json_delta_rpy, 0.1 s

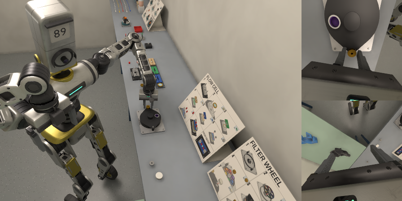R 327 -236 1313, 0 0 -100, 0 100 0, 110. L 263 369 902, 0 0 -100, -85 -53 0, 34. Base. Camera 769 -427 1833, -38 62 -68, 84 55 3

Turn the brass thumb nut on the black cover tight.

{}
